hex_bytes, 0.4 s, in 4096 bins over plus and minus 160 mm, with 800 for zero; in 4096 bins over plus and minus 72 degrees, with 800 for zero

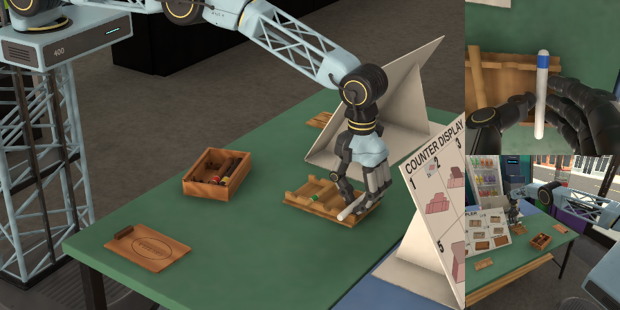R 259 856 1403, 0 100 -1, 78 -1 -62, 12, tips 0 -21 176, 30 15 179, 0 15 179, -30 15 178. Base. Camera 893, -2 46 89, 100 4 0

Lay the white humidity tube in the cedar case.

800800800800800800FFF8008F97A88007C17DA8007C37D98007BE7DC800800800
